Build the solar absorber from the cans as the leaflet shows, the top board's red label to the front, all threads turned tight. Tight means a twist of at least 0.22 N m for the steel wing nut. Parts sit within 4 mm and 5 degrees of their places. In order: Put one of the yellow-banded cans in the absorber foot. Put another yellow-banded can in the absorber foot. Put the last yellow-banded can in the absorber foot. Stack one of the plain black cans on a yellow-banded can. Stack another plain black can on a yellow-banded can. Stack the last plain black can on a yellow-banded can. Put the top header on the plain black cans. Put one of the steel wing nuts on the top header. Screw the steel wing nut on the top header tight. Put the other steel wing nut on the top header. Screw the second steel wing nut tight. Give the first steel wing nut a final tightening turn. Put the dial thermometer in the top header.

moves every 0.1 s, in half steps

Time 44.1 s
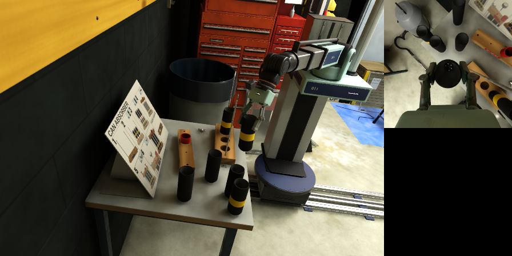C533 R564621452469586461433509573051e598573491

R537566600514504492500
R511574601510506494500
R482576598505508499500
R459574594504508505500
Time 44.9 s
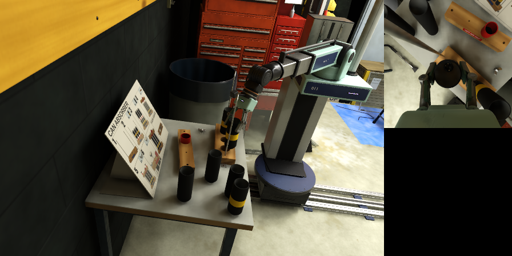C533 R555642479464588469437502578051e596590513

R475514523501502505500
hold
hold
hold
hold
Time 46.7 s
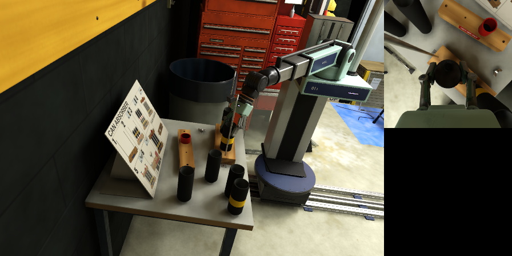C533 R553648482462587469438500578052e594597515

hold
hold
hold
R502490501
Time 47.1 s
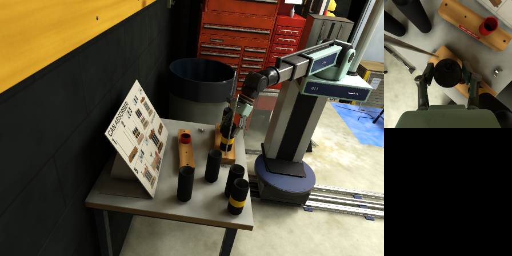C533 R553649482462587470438500578062e594597515

R503478502
R506454506
R511436504
R524430491500496500500
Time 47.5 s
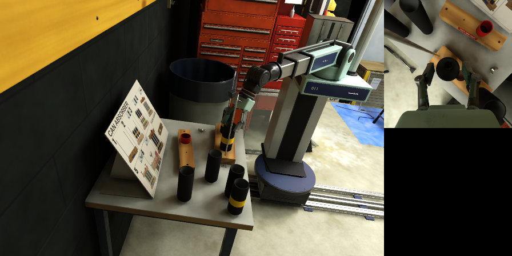C533 R555641482462587469438500578062e595592515

R541438473500492500503
R562460446500488500503
R575482423501484498500
R569496401501480498500
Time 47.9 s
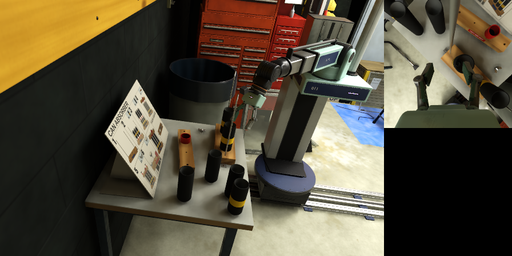C533 R564635474465588467433500574065e602585511

R551500388501480498500
R520502378500478500500
R496504371500478500500
R478506367500478500500
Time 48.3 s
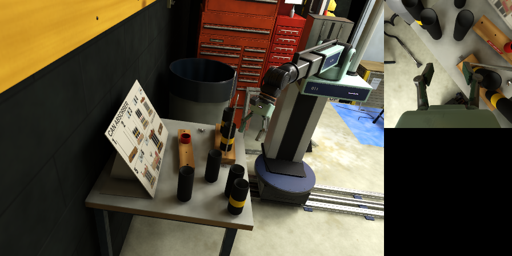C533 R568635454469588464424500565065e603585495

R470506365500480500503
R465506364500480500500
R465506364498478499504
R466506363498478499500
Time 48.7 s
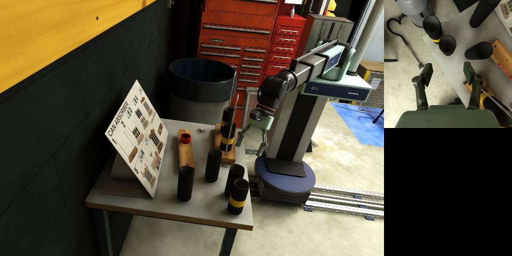C533 R563636432474588461417500556069e595586476

R466504367497480501500
R470504376499482502500
R473504392499484502500
R480504419499488502500
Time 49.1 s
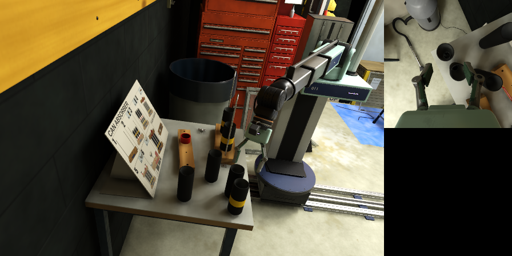C533 R558637412477588458412500547069e587587457

R485502445497490501500
R494500471
hold
R498500496500500500500
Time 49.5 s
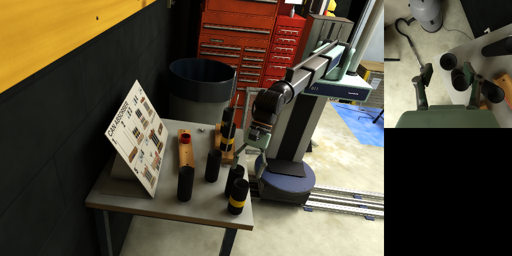C533 R557637407479587456410500544069e585587451

hold
hold
R500500500
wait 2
R499506497
R498512496
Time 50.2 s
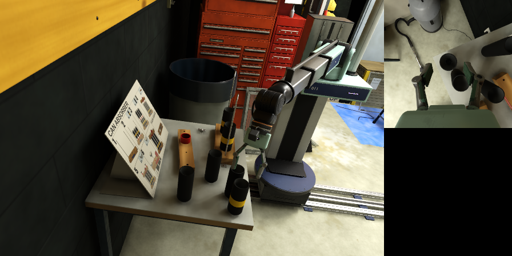C533 R557637407479587457410500544069e584587451

R495526493
R494538490
R493552484
R490562481
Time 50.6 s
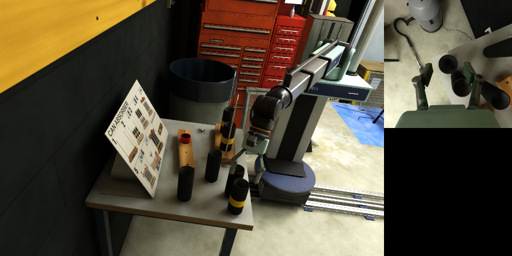C533 R556643405479587457410500544069e584592450

R490566481
R493562484
R496548491
R499534495500500500460
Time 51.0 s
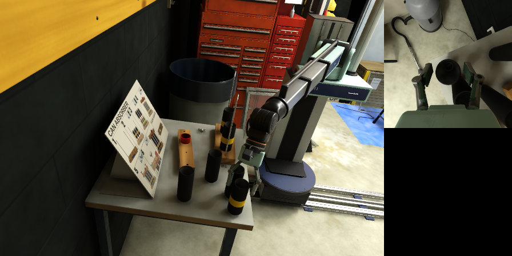C533 R555653402479587457410500544069e582601447

R499520497500500500460
R500510500500500500460
R500504500500500500460
R500502500500500500490
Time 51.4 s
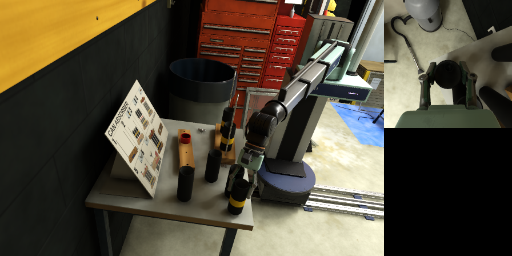C533 R555655402479587456410500544051e582603447

R500502500500500500490
R500502500500500500490
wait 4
R512470507497502498500
R529434514490506494500
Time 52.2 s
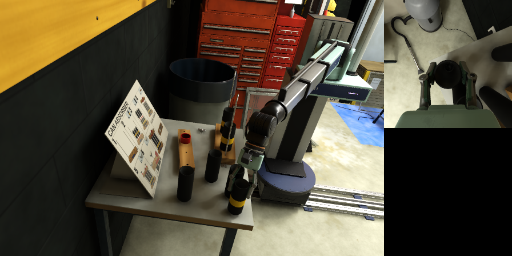C533 R555655402479587456410500544050e582603447

R549400526483510490500
R567390536477512484500
R571396548477514484500
R568410562479514485500
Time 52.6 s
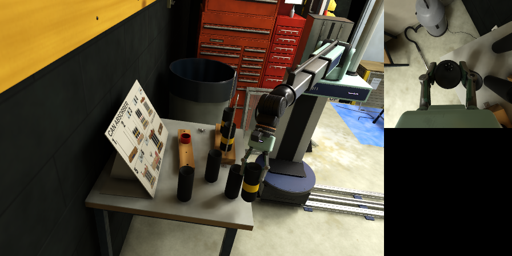C533 R563640406481584449413510549050e590590457

R549436586485512489500
R532468609494510494500
R515492629502510497500
R508506641507510500500
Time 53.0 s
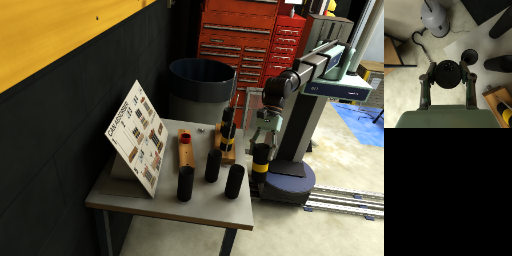C533 R571630424482581445418518554050e597584474

R505512646511510502500
R504514648510510503500
R504514648510510503500
R504514648510510503500
